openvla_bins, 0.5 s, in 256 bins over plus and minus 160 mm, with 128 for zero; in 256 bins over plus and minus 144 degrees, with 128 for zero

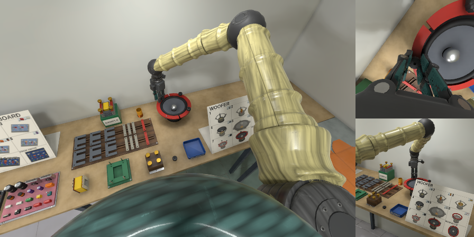R -123 -140 1014, 0 61 79, 72 55 -43, 23. Base. Head -19 52. Camera 846, 0 -62 -79

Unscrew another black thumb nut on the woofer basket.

128 128 127 128 145 150 84 128 128 128 128 128
